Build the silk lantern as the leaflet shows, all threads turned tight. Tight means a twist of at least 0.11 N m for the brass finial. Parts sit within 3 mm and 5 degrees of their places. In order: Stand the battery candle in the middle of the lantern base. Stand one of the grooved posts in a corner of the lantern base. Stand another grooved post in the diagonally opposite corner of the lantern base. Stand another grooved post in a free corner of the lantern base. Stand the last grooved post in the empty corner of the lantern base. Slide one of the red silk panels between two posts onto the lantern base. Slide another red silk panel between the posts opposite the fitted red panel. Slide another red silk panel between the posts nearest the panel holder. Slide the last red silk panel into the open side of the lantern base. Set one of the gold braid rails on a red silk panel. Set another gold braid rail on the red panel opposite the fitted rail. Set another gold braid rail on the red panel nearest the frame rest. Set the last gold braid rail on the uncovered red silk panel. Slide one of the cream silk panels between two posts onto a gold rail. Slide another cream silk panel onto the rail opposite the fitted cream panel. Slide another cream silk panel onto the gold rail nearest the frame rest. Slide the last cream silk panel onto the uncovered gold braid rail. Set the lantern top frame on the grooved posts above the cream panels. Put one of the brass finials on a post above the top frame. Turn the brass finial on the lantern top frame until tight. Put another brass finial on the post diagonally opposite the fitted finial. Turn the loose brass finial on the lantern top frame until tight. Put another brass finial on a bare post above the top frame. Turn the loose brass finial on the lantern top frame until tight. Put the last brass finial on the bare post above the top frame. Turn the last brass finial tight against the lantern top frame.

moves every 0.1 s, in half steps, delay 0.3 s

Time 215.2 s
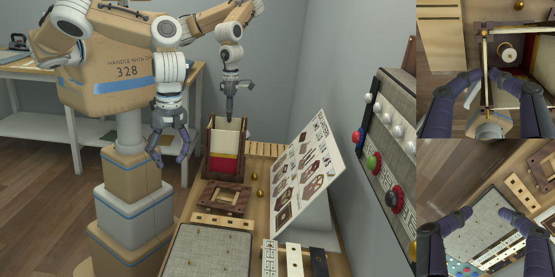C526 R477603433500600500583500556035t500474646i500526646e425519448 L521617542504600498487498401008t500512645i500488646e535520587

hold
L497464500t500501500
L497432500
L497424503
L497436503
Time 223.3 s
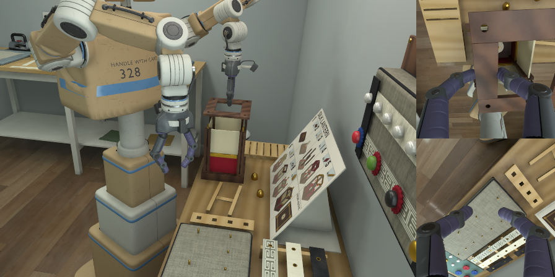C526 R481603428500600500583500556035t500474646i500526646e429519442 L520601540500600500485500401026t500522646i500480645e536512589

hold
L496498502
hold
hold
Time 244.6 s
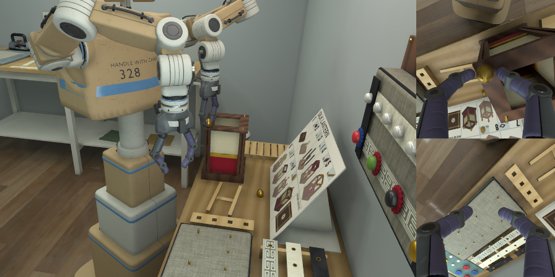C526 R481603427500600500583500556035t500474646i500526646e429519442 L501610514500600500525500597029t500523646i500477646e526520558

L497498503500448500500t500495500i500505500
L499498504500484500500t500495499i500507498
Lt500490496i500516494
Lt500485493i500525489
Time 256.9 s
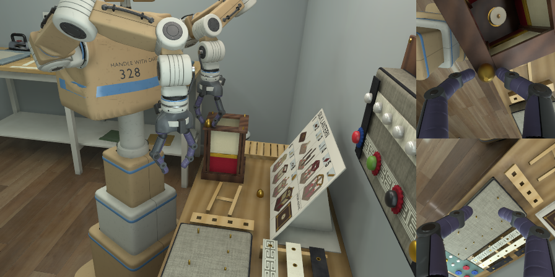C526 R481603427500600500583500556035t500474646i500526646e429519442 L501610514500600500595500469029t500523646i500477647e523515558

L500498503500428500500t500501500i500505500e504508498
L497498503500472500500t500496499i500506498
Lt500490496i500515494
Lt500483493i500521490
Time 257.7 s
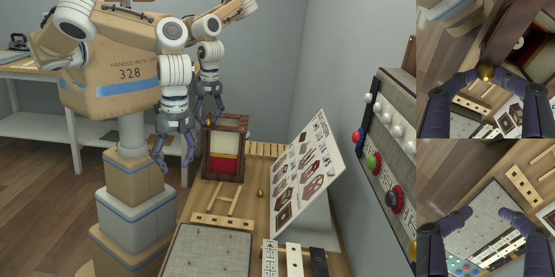C526 R481603427500600500583500556035t500474646i500526646e429519442 L501610514500600500591500542019t500518646i500483646e525518558

L499498504500618500500i500515494
L499498504500624500500t500487494i500519492e489482501
L500496503500624500500t500484493i500522490
L499496504500622500500t500482492i500525488
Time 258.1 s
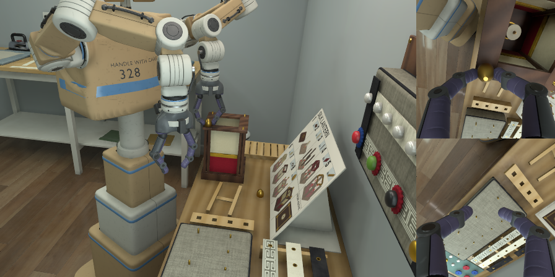C526 R481603427500600500583500556035t500474646i500526646e429519442 L501610514500600500599500489019t500518646i500483646e524517558

L500496503500622500500t500480491i500529485e486482501
L500496503500618500500t500478490i500532483
L500496503499602502500t500477489i500533482
L500496503499584502500
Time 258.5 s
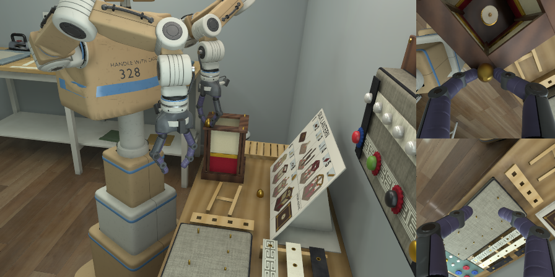C526 R481603427500600500583500556035t500474646i500526646e429519442 L501610515500600500555500416018t500518645i500483646e521513559

L500496503500566500500
L499496504500556500500t500483493i500525488
L497498503500546500500t500489496i500517493
L500498503498540499500t500490496i500515494e491492498
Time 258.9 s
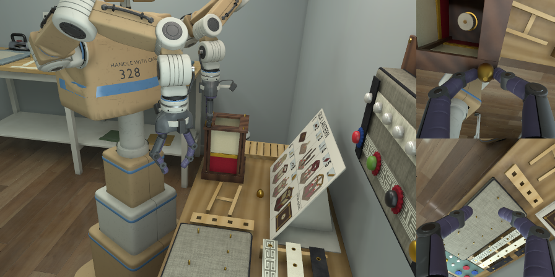C526 R481603427500600500583500556035t500474646i500526646e429519442 L501610514500600500495500400018t500517645i500483646e519510559

L500496503498536499500
L500496503500534500500
L499498504500532500500
L500498503500530500500
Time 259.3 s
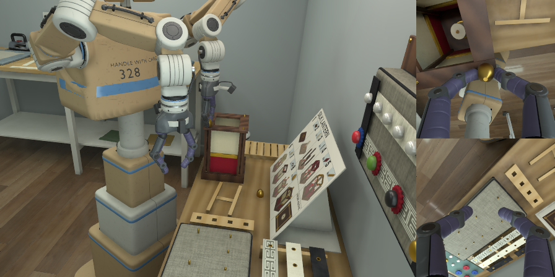C526 R481603427500600500583500556035t500474646i500526646e429519442 L501610514500600500466500406019t500518646i500483646e518509559

L499498502500528500500
L499498502500526500500
L500496503500524500500
L499496504500524500500
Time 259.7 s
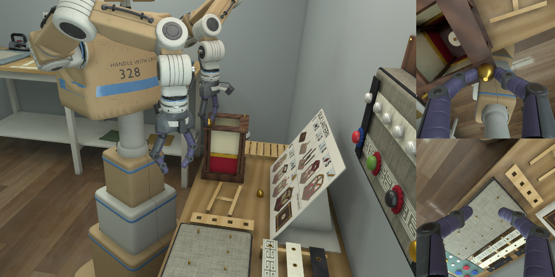C526 R481603427500600500583500556035t500474646i500526646e429519442 L501610514500600500446500416019t500518646i500483646e517508559

L499498504500524500500
L500498503500524500500
L500498503500524500500t500487495i500518493
L499498502500524500500t500484494i500522491
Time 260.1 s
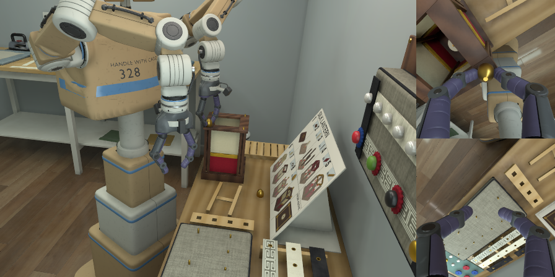C526 R481603427500600500583500556035t500474646i500526646e429519442 L501610514500600500432500427019t500518646i500483646e516507559

L497498503500524500500t500482492i500525488
L500496503500524500500t500480491i500528486
L500496503499524502500t500478489i500531483
L500496503499524502500t500477489i500533482
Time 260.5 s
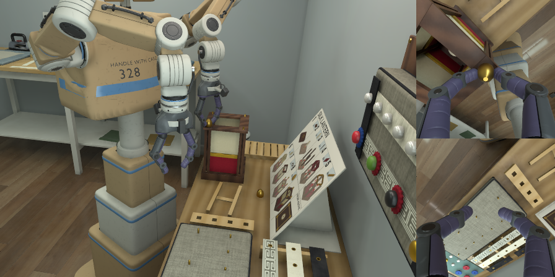C526 R481603427500600500583500556035t500474646i500526646e429519442 L501610514500600500421500439018t500518646i500483646e516507558

L499496504500524500500
L499496504498524499500e490494497
L499496502498524499500
L499496502500524500500
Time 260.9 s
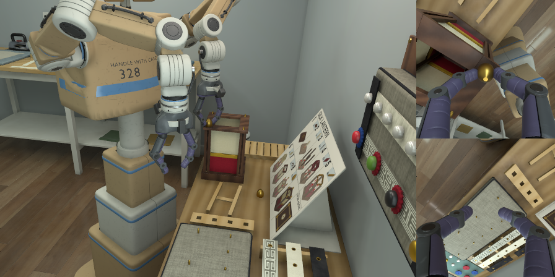C526 R481603427500600500583500556035t500474646i500526646e429519442 L501610514500600500411500454018t500517645i500483646e515506559

L500496503500520500500
L500496503500514500500
L499496504500510500500
L497498503500508500500
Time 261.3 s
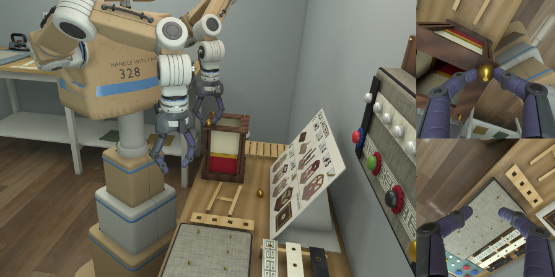C526 R481603427500600500583500556035t500474646i500526646e429519442 L501610514500600500405500468018t500517645i500483646e514505558

L499498502500508500500
L500496503500510500500
L500496503500510500500
L500496503500508500500
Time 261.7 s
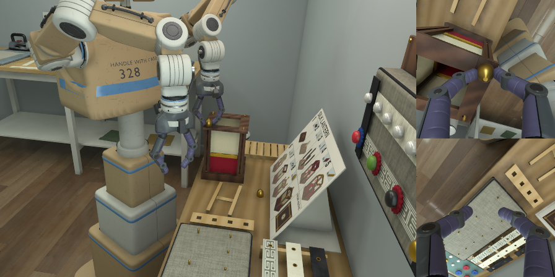C526 R481603427500600500583500556035t500474646i500526646e429519442 L501610514500600500404500474018t500517645i500483646e513505558

L499496502500510500500
L497496503500510500500
L499496504500510500500
L500496503497508500500
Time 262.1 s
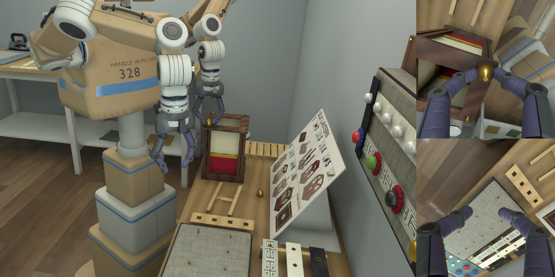C526 R481603427500600500583500556035t500474646i500526646e429519442 L501610514500600500402500479018t500518645i500483646e513505558

L500496503497510500500
L499498504500498500500
L497498503503494500500
hold
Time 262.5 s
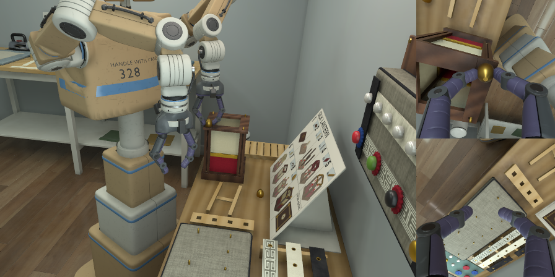C526 R481603427500600500583500556035t500474646i500526646e429519442 L501610514500600499401500485018t500518645i500483646e513505559

hold
hold
Lt500488495i500518493
Lt500499500i500501500
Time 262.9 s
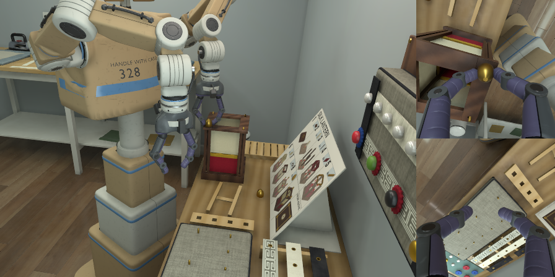C526 R481603427500600500583500556035t500474646i500526646e429519442 L501610514500600501402500482018t500518645i500483646e513505558

Lt500502500i500498500
Lt500504500i500496500
Lt500507500i500493500
Lt500508500i500493500
Lt500505500i500495500
Lt500501500
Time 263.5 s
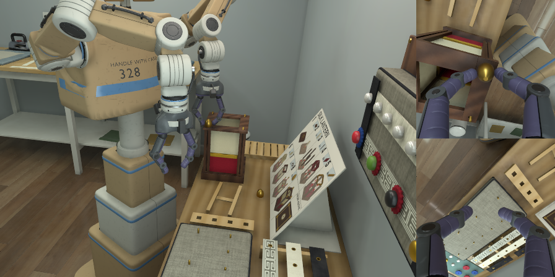C526 R481603427500600500583500556035t500474646i500526646e429519442 L501610514500600501402500482027t500522646i500479646e513505558

L500482503
L500454503
L502440507500494500500
L510444513502480501500
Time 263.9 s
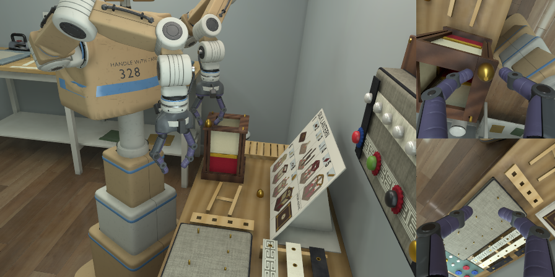C526 R481603427500600500583500556035t500474646i500526646e429519442 L501609514500600501402500482036t500527646i500474646e513504559

L533464529504460501500
L565484550507436504500
L589504571509418505500
L603520583509406508500e586544568
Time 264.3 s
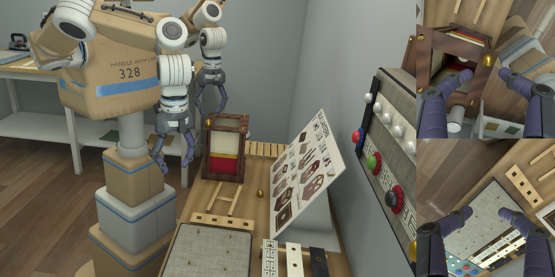C526 R481603427500600500583500556035t500474646i500526646e429519442 L504599517499600502405500469036t500526646i500474646e513500565

L609530585509400508500e598568576
L610534581508402509500e591584581
L616536573505398510500e574584576
L618538559505400510500e550572561
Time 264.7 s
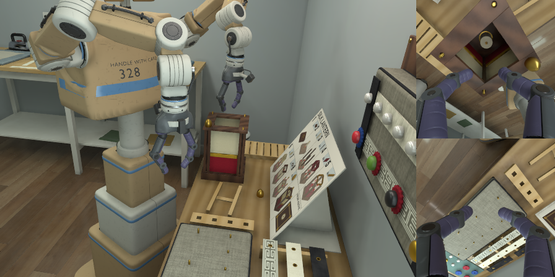C526 R481603427500600500583500556035t500474646i500526646e429519442 L524602532491599505442499418036t500526646i500474646e530507580

L625538541502400510500e533558536
L630538524499400510500e525558511
L632536505496400507500e523568491
L631538491495400506500
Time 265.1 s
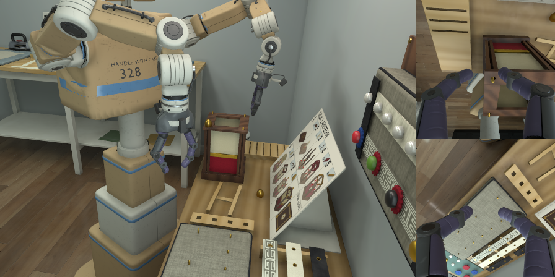C526 R481603428500600500583500556035t500474646i500526646e428519442 L549610544481598497512500401036t500526646i500474646e542522594

L628544483492400506500
L620554479490398505500
L606570478490400502500
L591592480490400499500
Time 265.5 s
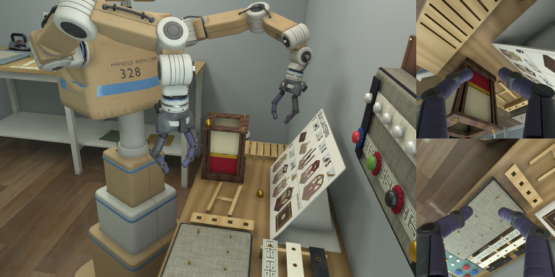C526 R481603427500600500583500556035t500474646i500526646e428519442 L577619543481596480575501433036t500526646i500474646e546536590

L563606485489406498500
L535610490488412495500
L515594495490428494500
L504566495492452494500
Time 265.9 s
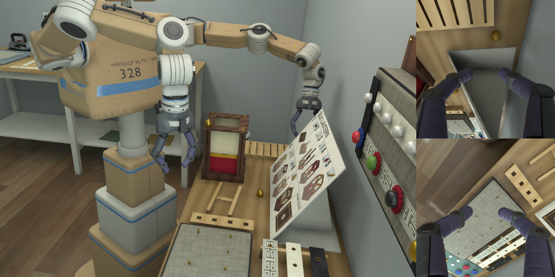C526 R481603427500600500583500556035t500474646i500526646e428519442 L596638540497594466600502497036t500526646i500474646e546555584

L497538495495476496500
hold
L495500496498498499500
hold
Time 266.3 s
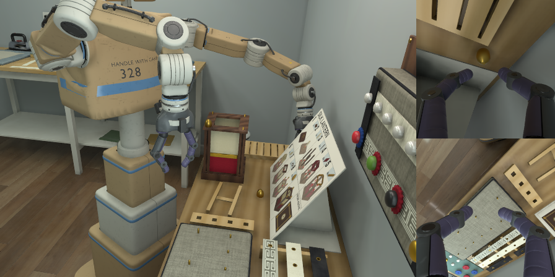C526 R481603428500600500583500556035t500474646i500526646e428519442 L599654540513592464594500534036t500526646i500474646e546567591

hold
L491506498t500498500i500503500
L490516497t500493498i500510497
L490526497t500498499i500504499
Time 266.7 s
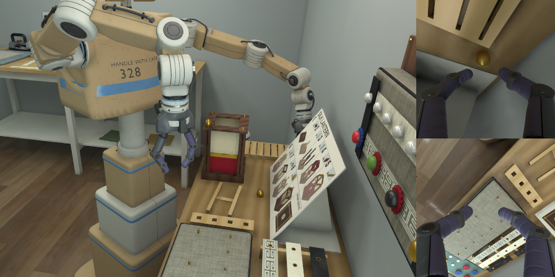C526 R481603428500600500583500556035t500474646i500526646e428519442 L599654539513592464594500535036t500526646i500474646e546567591

L493526499500498497500t500493498i500510497
L494522500t500498502i500501502
L494514500t500499502
Lt500503501i500496502
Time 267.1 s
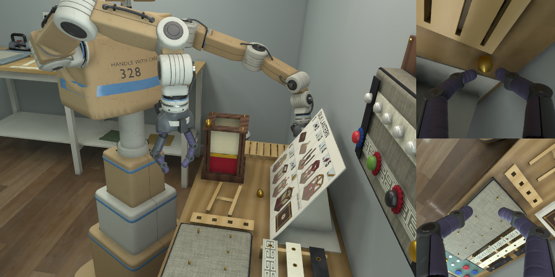C526 R481603427500600500583500556035t500474646i500526646e428519442 L599660538514592464594500535025t500522644i500480645e544571589

L493500502500500500500t500496498i500507498
Lt500487495i500519493
Lt500483494i500524490
hold
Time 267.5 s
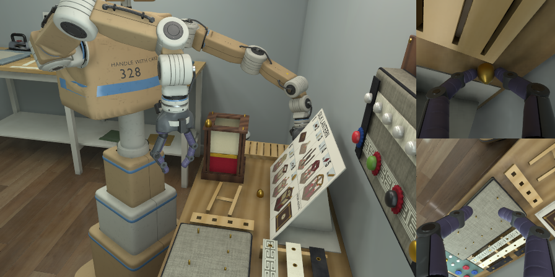C526 R481603427500600500583500556035t500474646i500526646e428519442 L599662538514592464593499536023t500521645i500481646e544572588

hold
L493494502
L490492499
hold
hold
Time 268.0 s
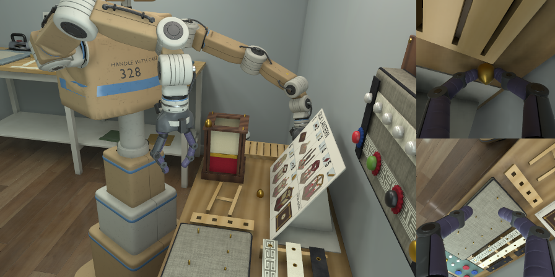C526 R481603427500600500583500556035t500474646i500526646e428519442 L599662538514592464593500536018t500518645i500484645e544572588

L493494502
hold
L493490502
L493462502
L489428504
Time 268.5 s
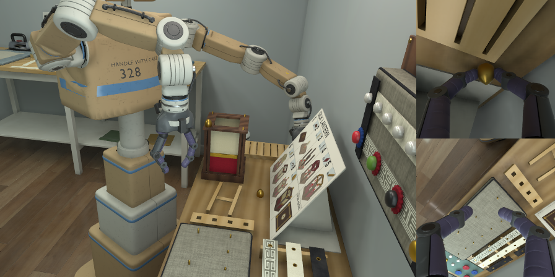C526 R481603427500600500583500556035t500474646i500526646e428519442 L598662538514592464593499536018t500518645i500484645e544572589

L474398509
L452380517500498500500
L427378524499488502500
L407390529500474503500
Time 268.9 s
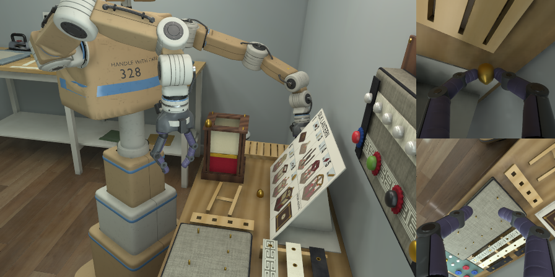C526 R481603427500600500583500556035t500474646i500526646e428519442 L597653539515592464593499536018t500518645i500484645e546565598

L392404528502452504500e492464562
L385412523500434503500e498456524
Re506506502 L387418512502426501500e506440481
L391424501500428503500e508412436
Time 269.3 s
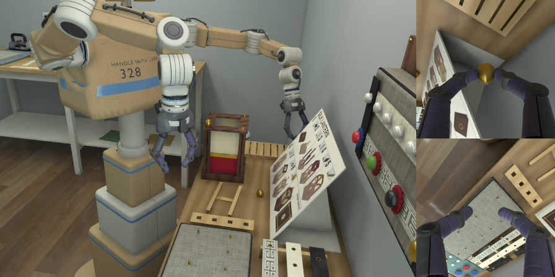C526 R481603428500600500583500556035t500474646i500526646e428519442 L583630544520592466588499548018t500518645i500484645e546556617

L393424487500428503500e497368395
L389422482503426503500e474340364
L396428480504426501500e446348357
L400438478503430500500e424372367
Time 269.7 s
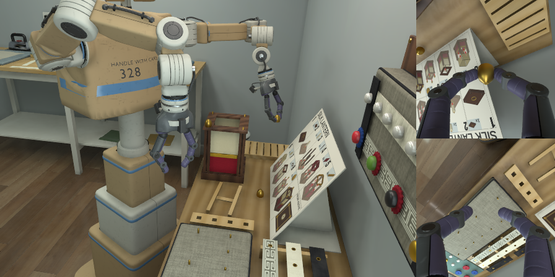C526 R481603427500600500583500556035t500474646i500526646e429519442 L560614546533592478554501584018t500518645i500484645e546538607

L418462479502444501500e425414394
L438490484502456501500e440446420
L461518490500470503500e461480441
L483534496500482503500e480500456
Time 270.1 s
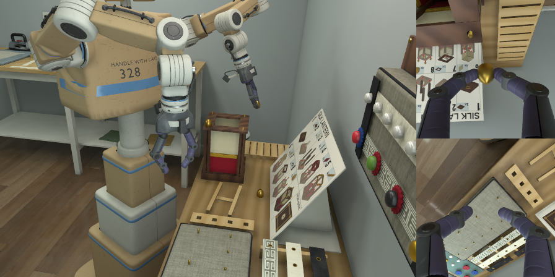C526 R481603427500600500583500556035t500474646i500526646e429519442 L540600541540591497508500600018t500518645i500484645e533511582

L494532500500490503500e492506472
hold
hold
hold
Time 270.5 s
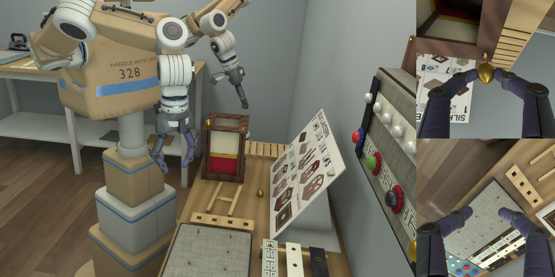C526 R481603427500600500583500556035t500474646i500526646e429519442 L534605539539592505489500599018t500518645i500484645e527509572

hold
hold
L500500503
L503500503
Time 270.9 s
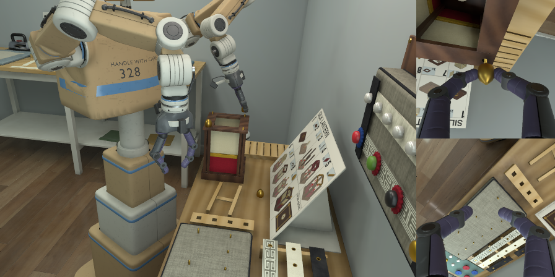C526 R481603427500600500583500556035t500474646i500526646e429519442 L534606539539592505488500599018t500518645i500484645e527509572

hold
hold
hold
L497500503
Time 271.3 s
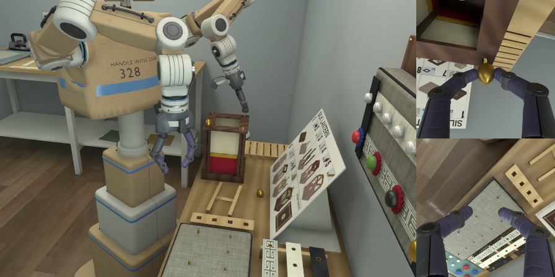C526 R481603427500600500583500556035t500474646i500526646e429519442 L534606539538592505488500599018t500518645i500484645e528509572

L497504503
L496508502
L497508500
L499506502
L499506502
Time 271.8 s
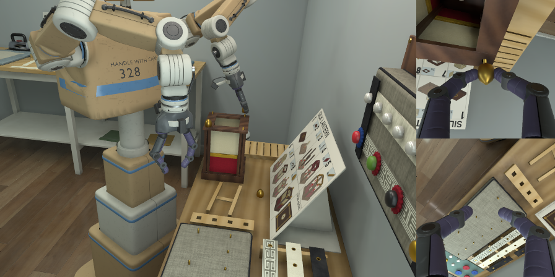C526 R481603427500600500583500556035t500474646i500526646e429519442 L534607540538592505488500599018t500518645i500484645e528510572

L497506503
L497508503
L497508503
hold
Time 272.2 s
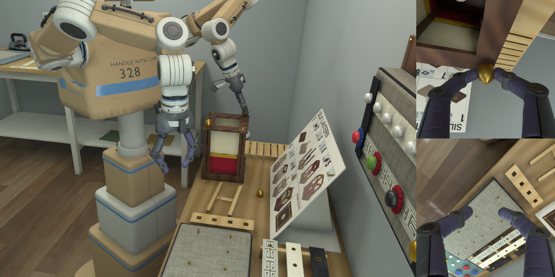C526 R481603427500600500583500556035t500474646i500526646e429519442 L534609539539592505488500599018t500518645i500484645e529511571

L499496502
hold
L499498502
hold
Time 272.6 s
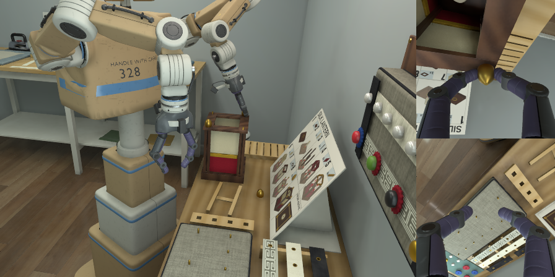C526 R481603427500600500583500556035t500474646i500526646e429519442 L534610540539592505488500599018t500518645i500484645e529512570

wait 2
Lt500489496i500516494
Lt500496499i500506499
Lt500501500i500499500
Lt500503500i500497500
Lt500504500i500497500
hold
Lt500501500i500497500
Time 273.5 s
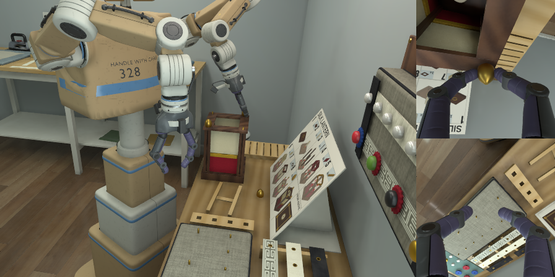C526 R481603427500600500583500556035t500474646i500526646e429519442 L534610539539592505488500599022t500520645i500481646e529512570

Lt500501500i500497500
L499498502500498500500
L499498502498486509500t500502501i500498501
L502496501497472516500
L503496503495466522500
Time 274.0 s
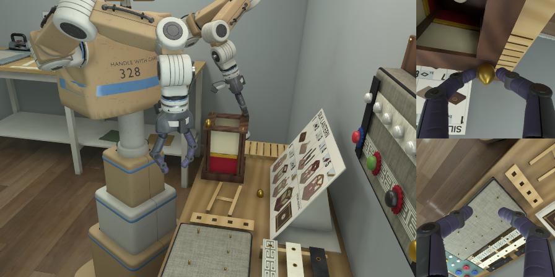C526 R481603427500600500583500556035t500474646i500526646e429519442 L534610539538592505488500599028t500523645i500478646e529512570

L503496503493466520500
L500496503490466521500
L500496503490466521500
L500498503489466519500
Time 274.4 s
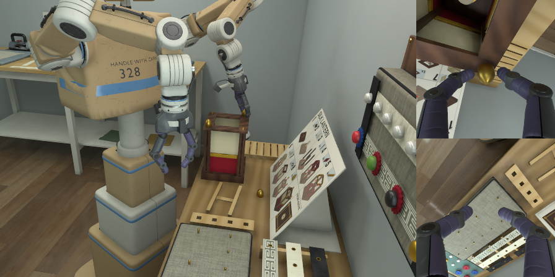C526 R481603427500600500583500556035t500474646i500526646e429519442 L535610540526596509469500595032t500525646i500476647e533514576

L503498503489466519500
L502496504487466518500
L500496503487468515500
L499498502492480509500
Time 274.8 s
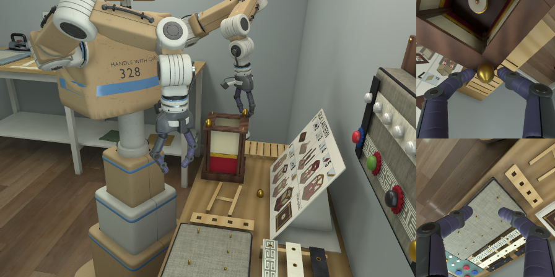C526 R481603427500600500583500556035t500474646i500526646e429519442 L535610540510599506447500585032t500525646i500476647e538517584

L499498502496492505500
hold
Lt500494500i500506500
hold
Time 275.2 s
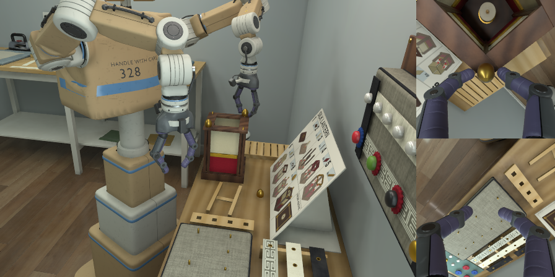C526 R481603428500600500583500556035t500474646i500526646e429519442 L535610540500600500432500574032t500525646i500476647e540519590

Lt500494500i500506500
Lt500494500i500506500
Lt500497499i500505498
Lt500491496i500514494
